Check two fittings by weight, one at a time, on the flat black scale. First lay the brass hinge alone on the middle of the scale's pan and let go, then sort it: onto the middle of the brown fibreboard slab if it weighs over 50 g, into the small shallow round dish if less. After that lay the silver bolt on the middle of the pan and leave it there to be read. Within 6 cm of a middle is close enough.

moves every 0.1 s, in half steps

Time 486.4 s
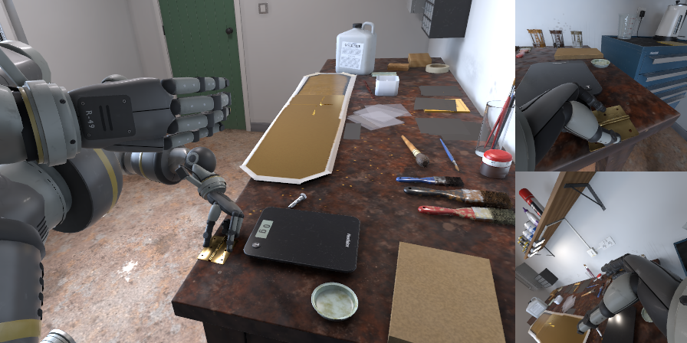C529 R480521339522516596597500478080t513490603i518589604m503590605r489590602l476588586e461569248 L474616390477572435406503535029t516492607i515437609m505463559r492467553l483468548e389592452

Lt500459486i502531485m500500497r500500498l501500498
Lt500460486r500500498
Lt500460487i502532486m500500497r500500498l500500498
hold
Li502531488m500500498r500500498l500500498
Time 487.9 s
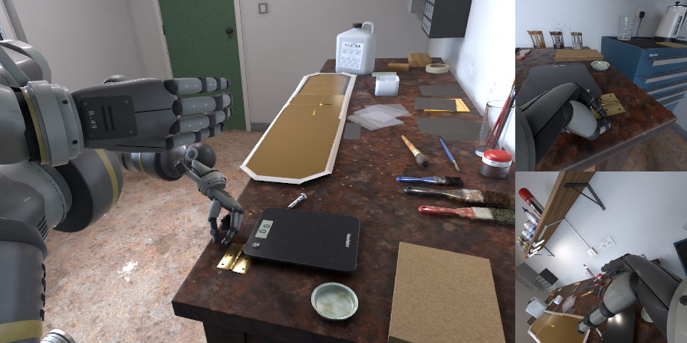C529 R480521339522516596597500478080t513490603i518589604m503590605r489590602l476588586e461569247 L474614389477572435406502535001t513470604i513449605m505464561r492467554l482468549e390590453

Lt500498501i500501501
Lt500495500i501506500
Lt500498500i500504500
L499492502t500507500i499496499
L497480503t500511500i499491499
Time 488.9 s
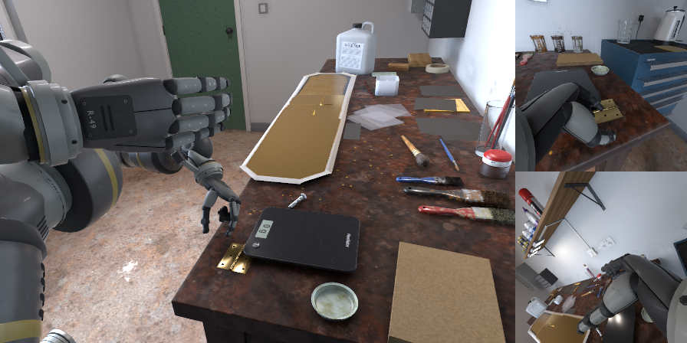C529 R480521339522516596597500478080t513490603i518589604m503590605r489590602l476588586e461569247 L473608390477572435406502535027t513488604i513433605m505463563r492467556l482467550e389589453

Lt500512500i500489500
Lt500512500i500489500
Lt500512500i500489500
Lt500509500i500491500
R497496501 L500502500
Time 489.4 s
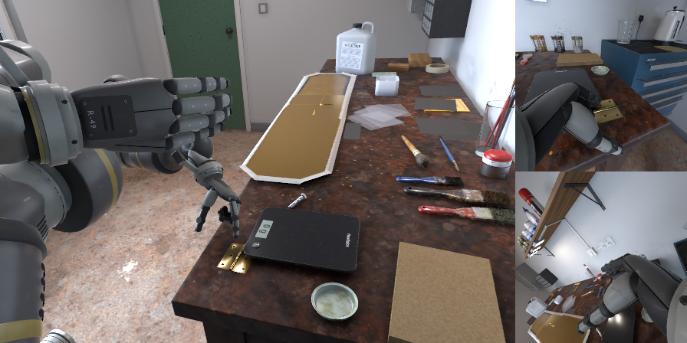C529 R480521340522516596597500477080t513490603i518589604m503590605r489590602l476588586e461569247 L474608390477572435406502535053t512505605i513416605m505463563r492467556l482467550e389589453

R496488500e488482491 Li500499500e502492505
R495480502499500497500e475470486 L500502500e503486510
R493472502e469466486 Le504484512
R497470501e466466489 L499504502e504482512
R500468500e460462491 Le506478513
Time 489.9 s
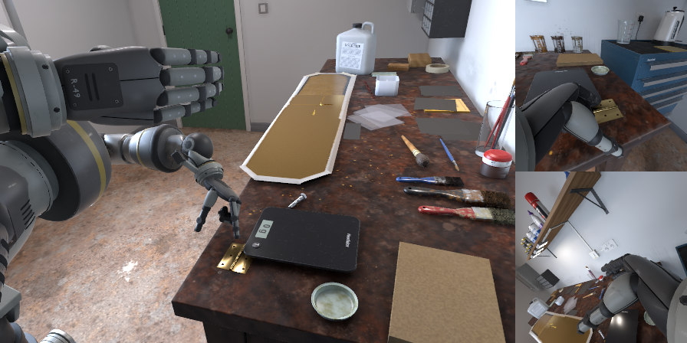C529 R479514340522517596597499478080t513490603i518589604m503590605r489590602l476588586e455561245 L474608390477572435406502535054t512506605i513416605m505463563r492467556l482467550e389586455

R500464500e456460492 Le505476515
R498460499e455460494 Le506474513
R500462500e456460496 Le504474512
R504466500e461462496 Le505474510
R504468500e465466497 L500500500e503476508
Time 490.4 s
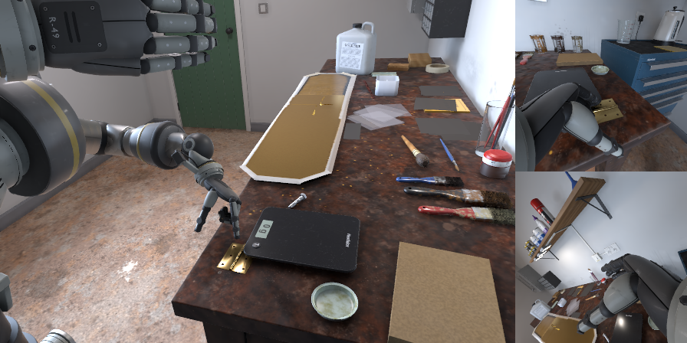C529 R478503340522517596597499478080t513490603i518589604m503590605r489590602l476588586e444550244 L474608390477572435406502535054t512506605i513416605m505463563r492467556l482467550e390579459

R505472498e468470499 Le502480505
R505476498e475474499 L500498500e502484505
R505484498501500503500e481480499 Le501486503
R507490498e487488499
R505496498
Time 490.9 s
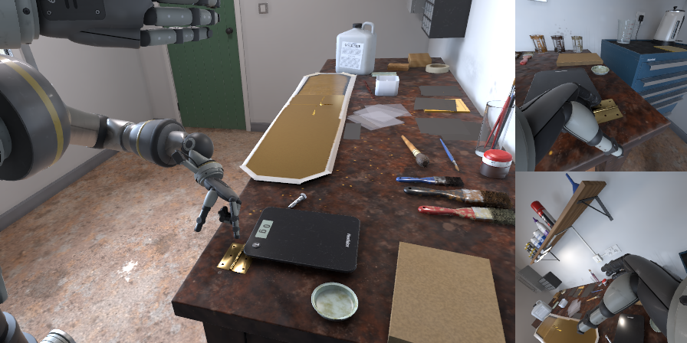C529 R480499340522516596597500478080t513490603i518589604m503590605r489590602l476588586e437544243 L474608390477572435406502535054t512506605i513416605m505463563r492467556l482467550e391575460

hold
hold
hold
hold
L492506493500502500500
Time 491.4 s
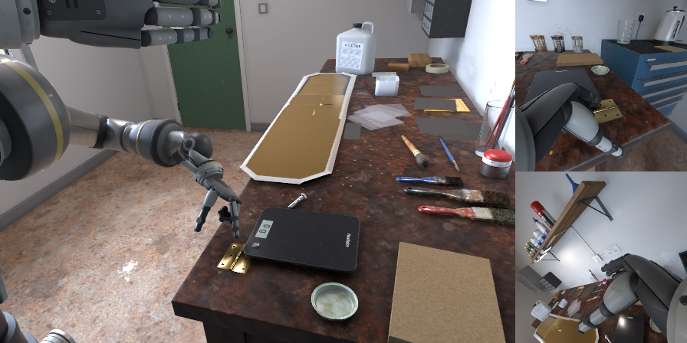C529 R480499339522516596597500478080t513490603i518589604m503590605r489590602l476588586e437544243 L473608390477572435406502535054t512506605i513416605m505463563r492467556l482467550e391575460

L486514486500504500500
R500500500 L483524483500506500500
L483530483500508500500
L488528487
L494524493
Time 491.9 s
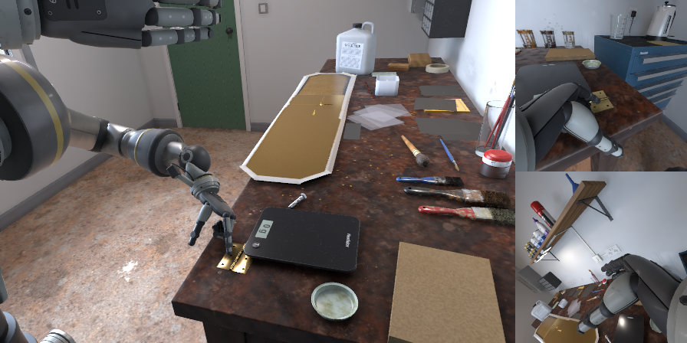C529 R480499339522516596597500478080t513490603i518589604m503590605r489590602l476588586e437544243 L469615386474572436408502540054t512506605i513416605m505463563r492467556l482467550e390577459

L497518497
L500512500
L500506500
L499504497500500500500
L497504492
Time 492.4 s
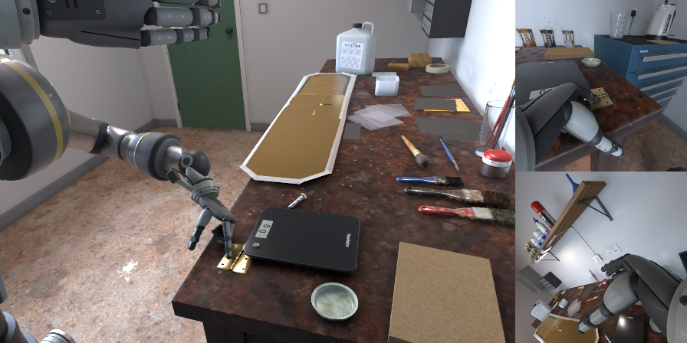C529 R480499339522516596597500478080t513490603i518589604m503590605r489590602l476588586e437544243 L469617386474572436408503540054t512506605i514415605m505463563r492467556l482467550e390578458

L493504485i498500500
L487502473i498501500
L483502466
L483502461i498504501
L481502461
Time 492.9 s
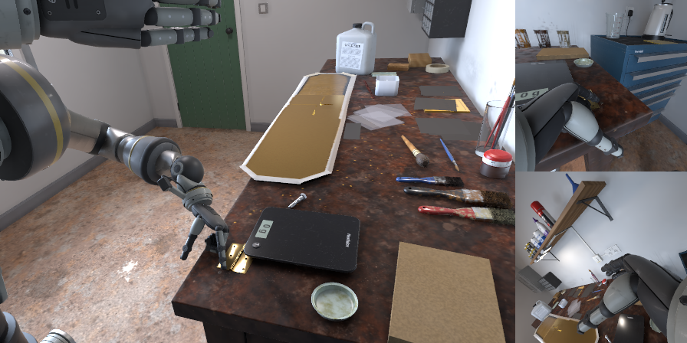C529 R480499339522516596597500478080t513490603i518589604m503590605r489590602l476588586e437544243 L466617378474572436408503540054t512506605i512414605m505463563r492467556l482467550e390579458

L481502461i498505501
L483500461i500503500
L485500466
L487502472
L489502479
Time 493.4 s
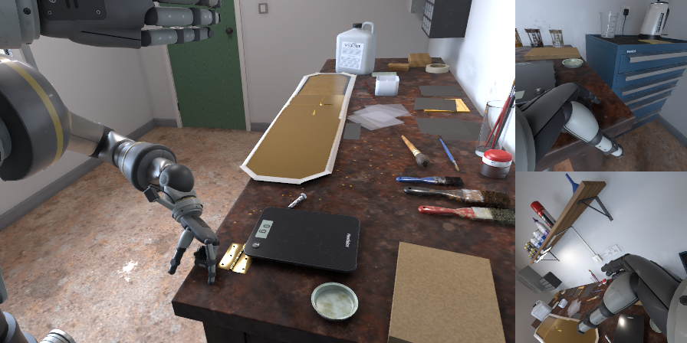C529 R480499339522516596597500478080t513490603i518589604m503590605r489590602l476588586e437544243 L462617369474572436408503540053t512506605i512416605m505463563r492467556l482467550e392581457

L491502484i500501501e504502500
hold
L499500497
L503492499
L504480500i500501500
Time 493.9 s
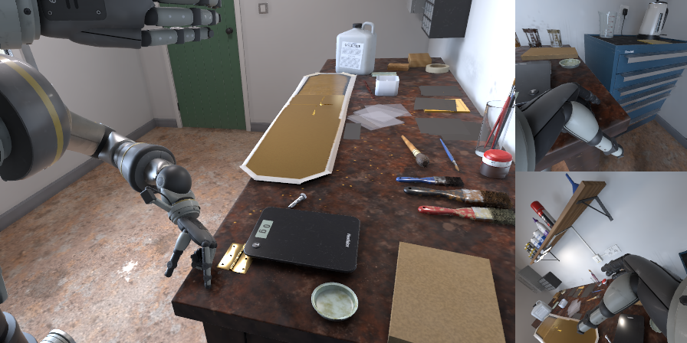C529 R480499339522516596597500478080t513490603i518589604m503590605r489590602l476588586e437544243 L461616367474572436408502540053t512506605i512417606m505463563r492467556l482467550e392581457

L515470501i500499500
L525468501500498500500
L544470502500496500500
L554476504500496500500
L551486502500496500500
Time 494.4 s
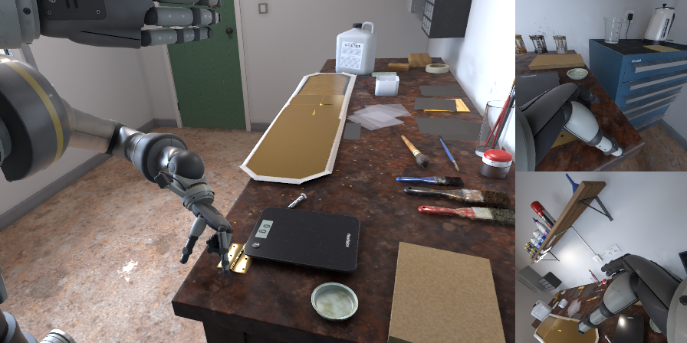C529 R480499339522516596597500478080t513490603i518589604m503590605r489590602l476588586e437544243 L471608368475572436407502538053t512506605i512416605m505463563r492467556l482467550e401580458

L542494501500496500500
L532498501
L523500502
L515502501
hold
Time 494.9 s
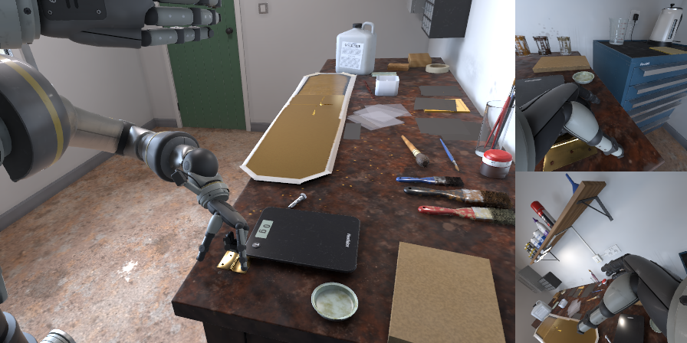C529 R480499339522516596597500478080t513490603i518589604m503590605r489590602l476588586e437544243 L478608368476572435407502536053t512506605i512416605m505463563r492467556l482467550e408580457

hold
hold
L492500514
L483500532500502500500
L474504550500504500500
L470510561500504500500
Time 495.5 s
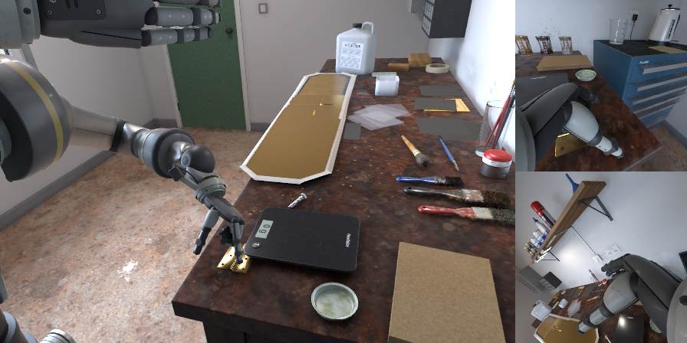C529 R480499339522516596597500478080t513490603i518589604m503590605r489590602l476588586e437544243 L475608375476573436407502538053t512506605i512416605m505463563r492467556l482467550e401578459

L471522560500504500500
L476530551500504500500
L485532533
L492530516
L496524505
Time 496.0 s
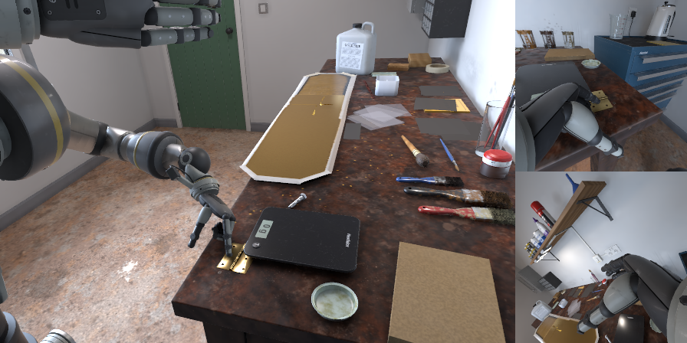C529 R480499339522516596597500478080t513490603i518589604m503590605r489590602l476588586e437544243 L469615386474572436408502540053t512506605i512416605m505463563r492467556l482467550e389579457

L499516502
L500510500
hold
hold
hold
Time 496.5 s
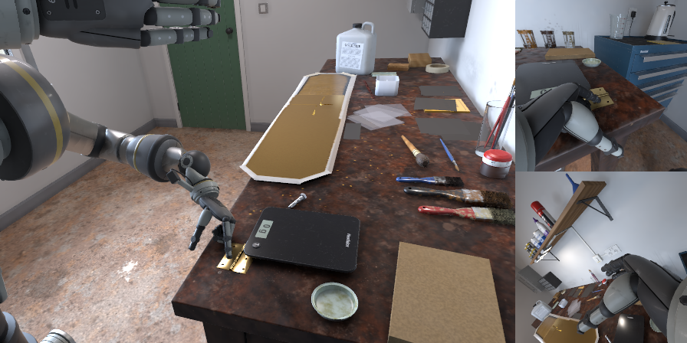C529 R480499339522516596597500478080t513490603i518589604m503590605r489590602l476588586e437544243 L469617386475572436408504540054t512506605i515415605m505463563r492467556l482467550e389580457

L502496501i497501500
L504488506i496501499
L513480518501498503500
L519478533502496501500i500500499
L525490542500494500500
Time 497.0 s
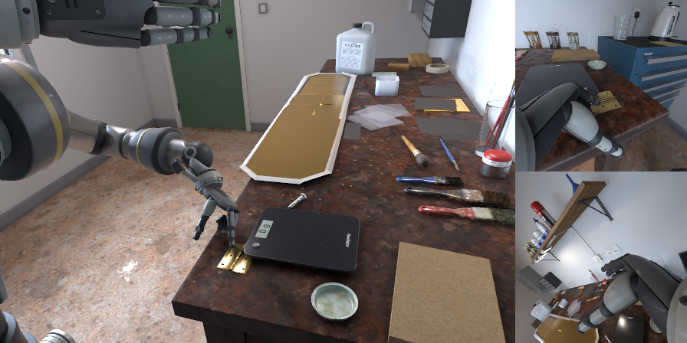C529 R480499339522516596597500478080t513490603i518589604m503590605r489590602l476588586e437544243 L472613391476573436407502538052t512506605i511419606m505463563r492467556l482467550e389578458

L527504542500494500500i501496499
L522512532500496500500i501496499
L514518518500498500500
L508518507
L503514503
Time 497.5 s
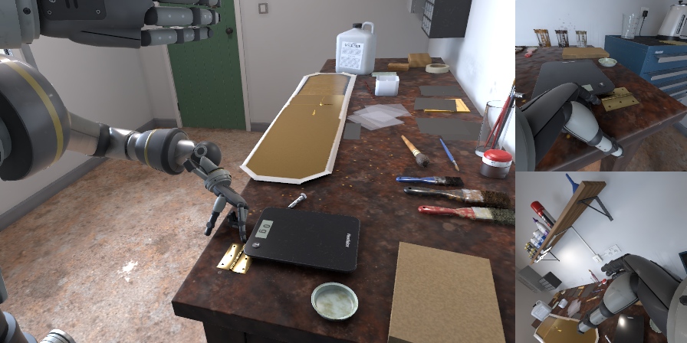C529 R480499339522516596597500478080t513490603i518589604m503590605r489590602l476588586e437544243 L477617397477572435407502535052t513506605i513418606m505463563r492467556l482467550e391580457

L502508501
hold
L498502493
L495502485i499497499
L490502477
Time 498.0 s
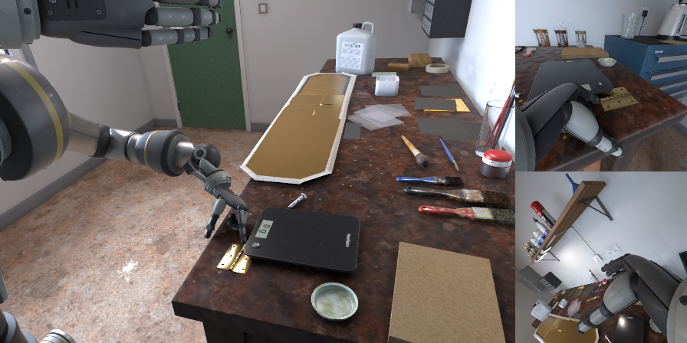C529 R480499339522516596597500478080t513490603i518589604m503590605r489590602l476588586e437544243 L476617396478573435406503535053t513506605i513416606m505463563r492467556l482467550e391580457

L488502470i499497499
L486502465i499498499
L485502462i499499499
L485502462i499500499e505494504
L485502462i499500499
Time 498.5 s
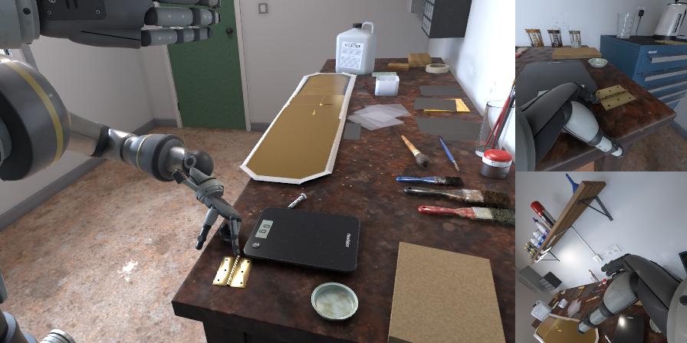C529 R480499339522516596597500478080t513490603i518589604m503590605r489590602l476588586e437544243 L473617386478573435406503535053t512506605i512416605m505463563r492467556l482467550e391580457

L485502462i499499498
L485502462i499498498
L488502465i500498498
L490502470
L491502477
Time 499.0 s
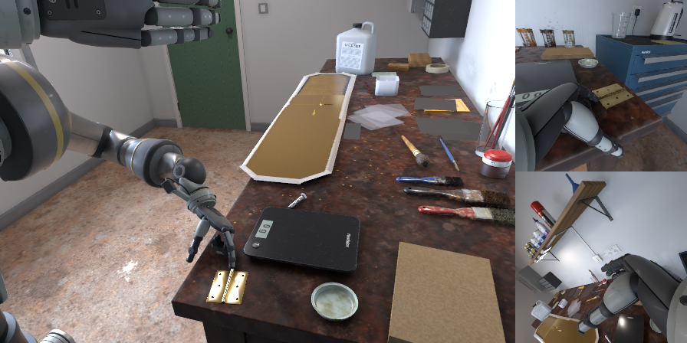C529 R480499339522516596597500478080t513490603i518589604m503590605r489590602l476588586e437544243 L470617377478573435406503535056t512506605i512412603m505463563r492467556l482467550e392581457

L493502485i500502501
Li500503502
L499500497i500504502
L501492498i500505502
L503482499i500505502
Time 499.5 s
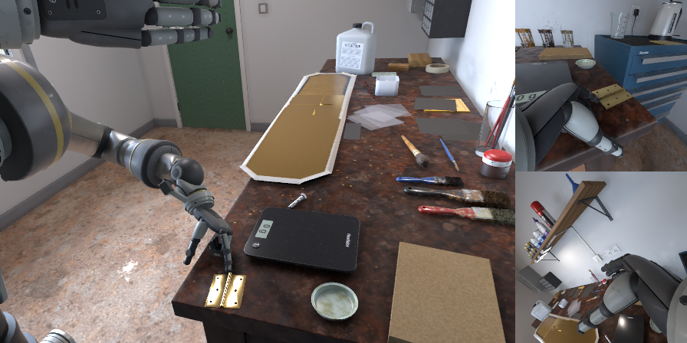C529 R480499339522516596597500478080t513490603i518589604m503590605r489590602l476588586e437544243 L469616376477573435406502535054t512505605i512415605m505463563r492467556l482467550e392581457

L508470497500494500500
L514464490500486500500i500501500
L523468479500478500500i500499500
L529474470500474500500i500499500
L529482470500476500500
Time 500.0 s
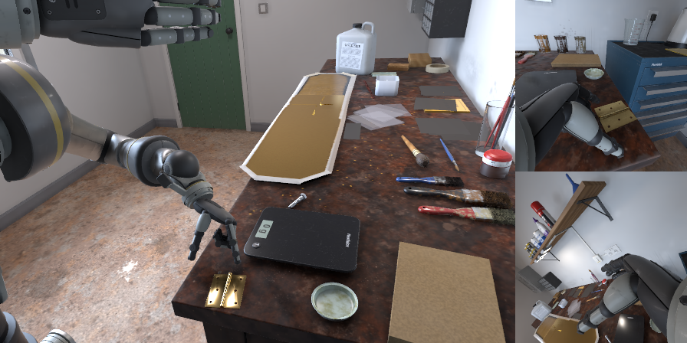C529 R480499339522516596597500478080t513490603i518589604m503590605r489590602l476588586e437544243 L475608371489573432402502519054t513506605i512415605m505463563r492467556l482467550e395584455

L526490476500480500500
L520498480500484500500
L515502484500490500500
L510502491
hold
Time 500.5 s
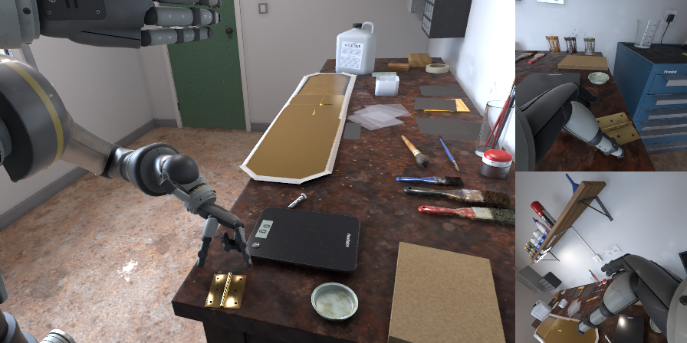C529 R480499339522516596597500478080t513490603i518589604m503590605r489590602l476588586e437544243 L479608367495573431400502509053t513506605i512416605m505463563r492467556l482467550e398592449

L500500500
hold
L499502497
L499508491
L499516485500502500500
L501526481500504500500
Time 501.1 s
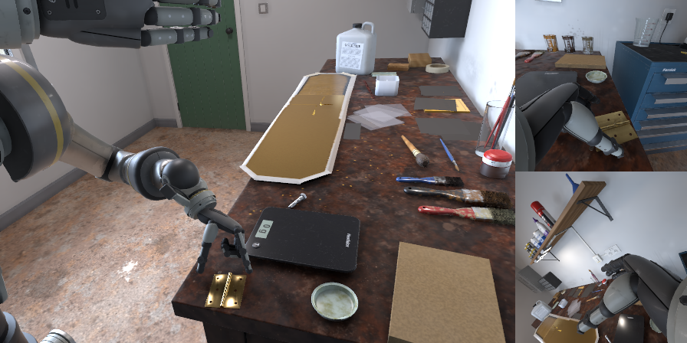C529 R480499339522516596597500478080t513490603i518589604m503590605r489590602l476588586e437544243 L479610364495573432401502510053t513506605i512416605m505463563r492467556l482467550e399593448

L501532481500506500500
L501528485
L501522492
L499518497
L498514499
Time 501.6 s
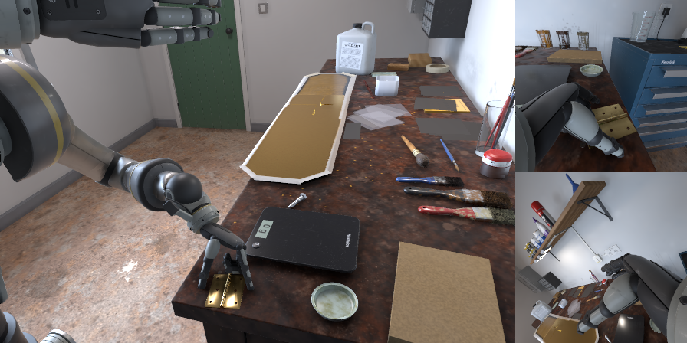C529 R480499339522516596597500478080t513490603i518589604m503590605r489590602l476588586e437544243 L479616362493573432401503512054t514506605i512416605m505463563r492467556l482467550e399596445

L500508500
hold
Lt496499500
hold
Lt496497500
Lt497494500i500503500
hold
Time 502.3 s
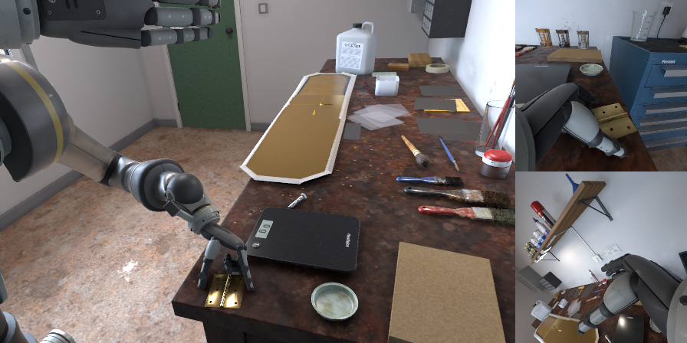C529 R480499339522516596597500478080t513490603i518589604m503590605r489590602l476588586e437544243 L479617362493573432401502513054t515507604i512417606m505463563r492467556l482467550e399596445

Li500503500
Lt497492501i500500499
Li500498499
Lt497492500i500494498
Li500493498
Lt496493500
Lt496493501
Lt496492501
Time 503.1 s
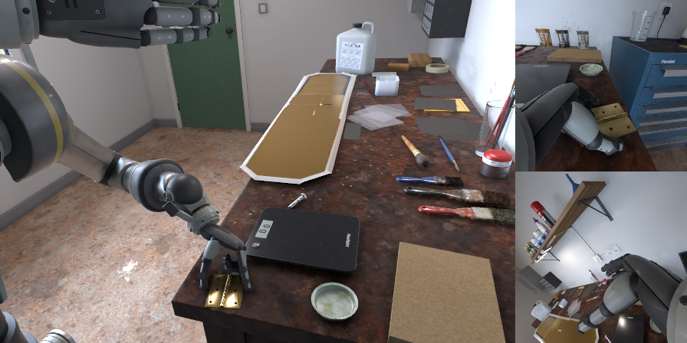C529 R480499339522516596597500478080t513490603i518589604m503590605r489590602l476588586e437544243 L479617362493573432401502513046t516500604i513419606m505463563r492467556l482467550e399596445

hold
Lt496494500
hold
hold
Lt496495500
hold
hold
Lt496495500
hold
hold
Lt496495500
hold
Lt496495500
Lt496495500
Lt496495500
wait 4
Lt496489500i500507501m500500499r500500499
Lt497478498i500520502m500500497r500500498l501499498
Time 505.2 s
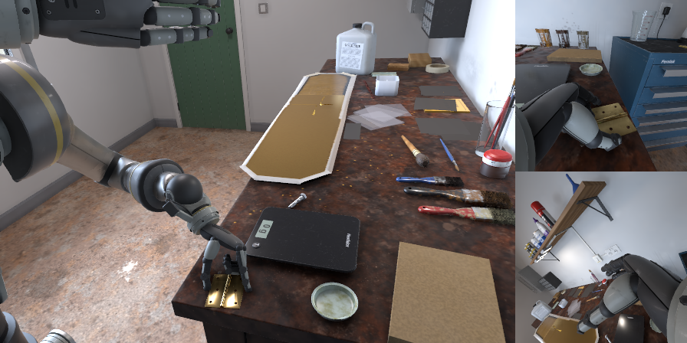C529 R480499339522516596597500478080t513490603i518589604m503590605r489590602l476588586e437544243 L479617362493573432401502513036t517492604i513422607m505463562r492466555l482467550e399596445

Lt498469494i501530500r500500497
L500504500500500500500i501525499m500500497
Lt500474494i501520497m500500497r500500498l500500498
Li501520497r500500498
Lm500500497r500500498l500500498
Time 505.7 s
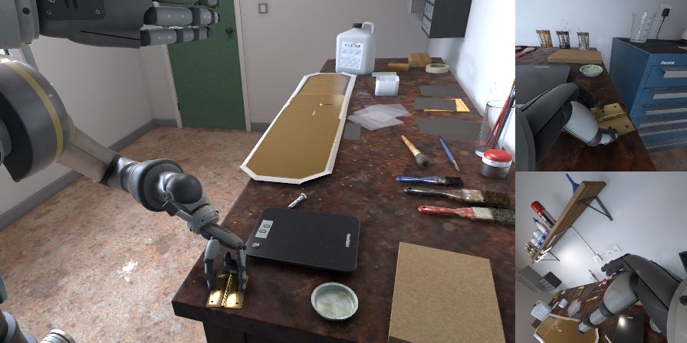C529 R480499339522516596597500478080t513490603i518589604m503590605r489590602l476588586e437544243 L479616362493572431401503512027t516486605i514430608m505463558r492467552l482467547e399596445

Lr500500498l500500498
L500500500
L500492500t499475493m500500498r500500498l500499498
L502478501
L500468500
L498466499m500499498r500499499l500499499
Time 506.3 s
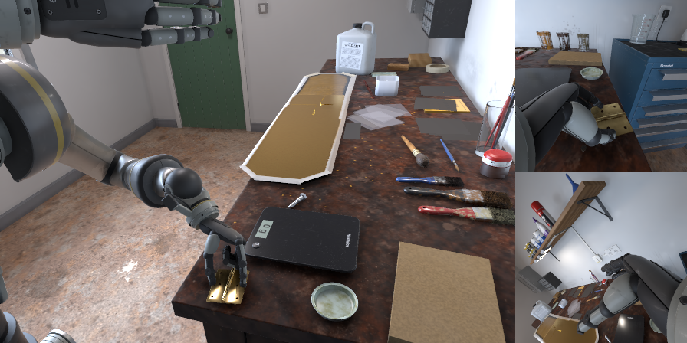C529 R480499339522516596597500478080t513490603i518589604m503590605r489590602l476588586e437544243 L479613362493572431401502513026t513484605i514428608m505463555r492467549l482466544e400595446

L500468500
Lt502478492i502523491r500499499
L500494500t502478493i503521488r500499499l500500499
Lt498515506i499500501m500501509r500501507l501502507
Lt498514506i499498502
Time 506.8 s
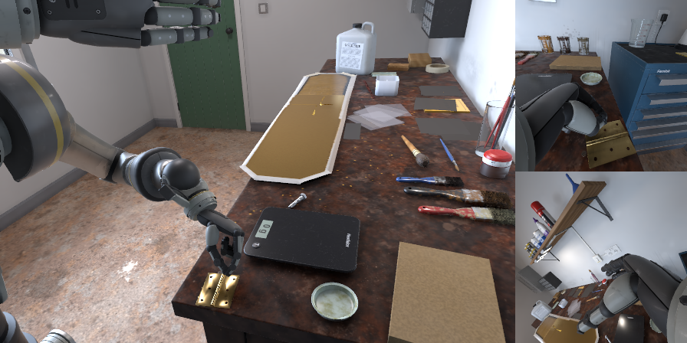C529 R480499339522516596597500478080t513490603i518589604m503590605r489590602l476588586e437544243 L479608362493573432401502513000t514458599i513452604m506463554r492466549l482466544e402594447

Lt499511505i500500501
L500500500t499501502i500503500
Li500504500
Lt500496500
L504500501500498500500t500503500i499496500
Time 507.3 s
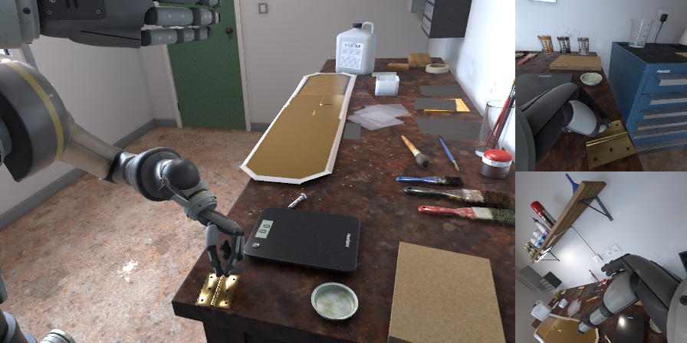C529 R480499339522516596597500478080t513490603i518589604m503590605r489590602l476588586e437544243 L479608362493573432401502513000t513467604i514455605m505463562r492467555l482467550e402594447

L516500504500490500500t500508500i499491500
R500500500 L526502504500480500500t500512500i499488500
L533502504500472500500t500512500i499488500
L533500502500468500500t500512500i500488500
L528502500500466500500t500512500i500488500
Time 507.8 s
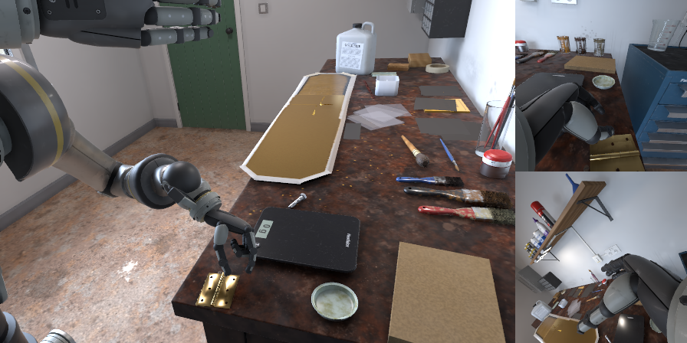C529 R480499339522516596597500478080t513490603i518589604m503590605r489590602l476588586e437544243 L486608363506572431400502493016t513481604i513441605m505463562r492467555l482467550e401602439

L521502495500466500500t500512500i500488500
L516500491500464500500t500512500i500488500
L513500488500464500500t500512500i500489500
L508500484500466500500t500512500i500489500
L503502480500466500500t500512500i500489500
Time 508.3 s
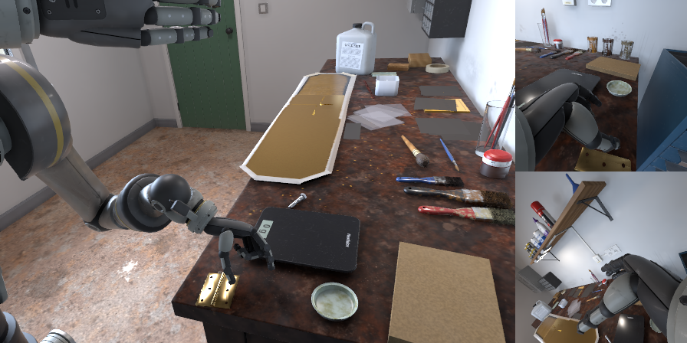C529 R480499339522516596597500478080t513490603i518589604m503590605r489590602l476588586e437544243 L491608360528572437408502461043t512499605i513422606m505463562r492467555l482467550e399614419

L500502478500466500500t500511499i500489499
L495500479501466498500t500508498i500493498e485524421
L489500479500464500500e489516438
L484502479500464500500t500502499e496510454
L483500483500466500500i500497499e499506463
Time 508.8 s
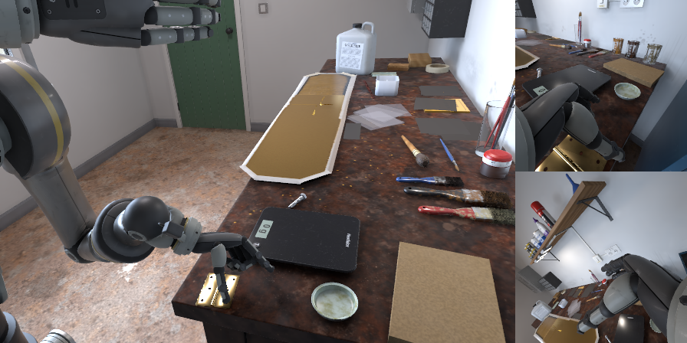C529 R480499339522516596597500478080t513490603i518589604m503590605r489590602l476588586e437544243 L490609355547572449425502433059t512510603i513415605m505463562r492467555l482467550e396620401

L480502486502466501500e500506466
L476502491502466501500e501504470
L474500494500464500500e502504477
L472500500501464498500e505502482
L470502506500466500500e502502484
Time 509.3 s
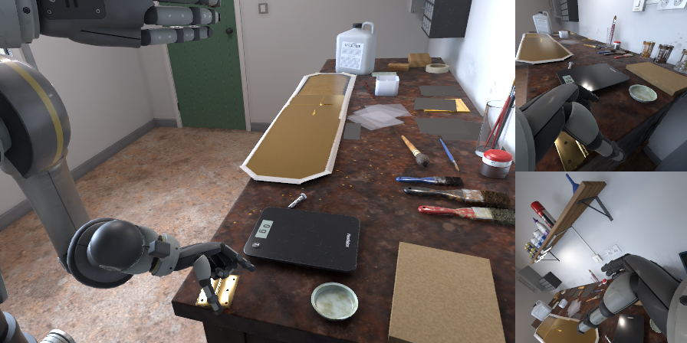C529 R480499339522516596597500478080t513490603i518589604m503590605r489590602l476588586e437544243 L484609353561572467451502413060t512510603i513412604m505463562r492467555l482467550e397621394

L468502511500466500500e490502477
L468500518500466500500e478502472
L465502523500470500500
L467502526500474500500
L474500522500484500500
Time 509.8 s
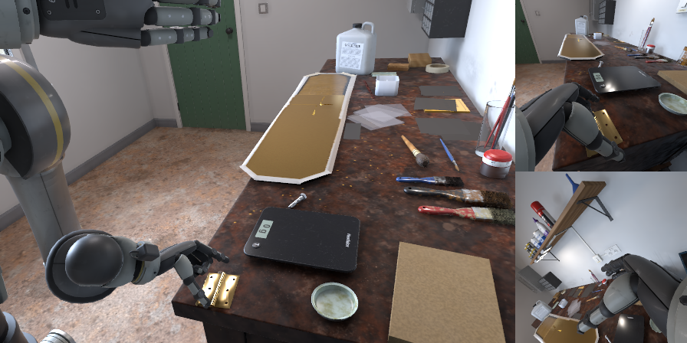C529 R480499339522516596597500478080t513490603i518589604m503590605r489590602l476588586e437544243 L475609359568572486478502402060t512510603i513412604m505463562r492467555l482467550e391621388

L483500517500494500500
L492500510500498500500
hold
hold
hold
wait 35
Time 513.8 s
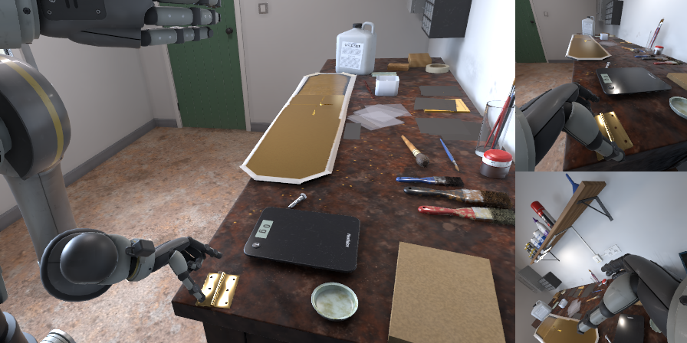C529 R480499339522516596597500478080t513490603i518589604m503590605r489590602l476588586e437544243 L473609361569572488481502402060t512510603i513412604m505463562r492467555l482467550e389621389

L506514500
L510526502
L510530502
L506528500e499498515
L503522499
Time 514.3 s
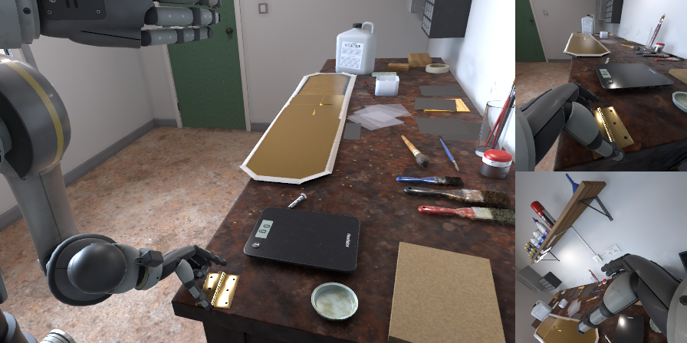C529 R480499339522516596597500478080t513490603i518589604m503590605r489590602l476588586e437544243 L475615362569572488481502402060t512510603i513412604m505463562r492467555l482467550e388620391

L500516500
hold
hold
hold
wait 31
Lt500498501i500501500
